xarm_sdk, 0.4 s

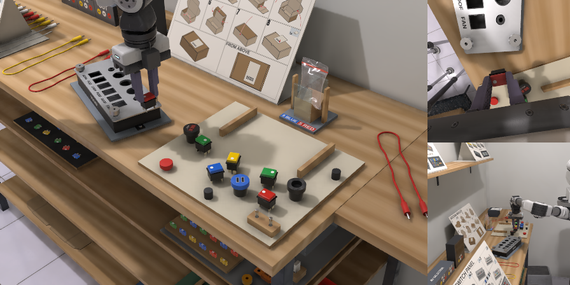R 616 -30 117, -1 0 -100, 99 -17 -1, 26. Base. Camera -36 -823 736, 59 54 -60, 66 -75 -4
arm.set_servo_cartesian([616.1, -30.5, 116.7, -179.5, -0.1, 80.2])
arm.set_gripper_position(199)
base.move(0.0, 0.0, 0.0)

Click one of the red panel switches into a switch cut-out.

arm.set_servo_cartesian([631.0, 39.5, 118.7, -180.2, -0.6, 129.2])
arm.set_gripper_position(4)
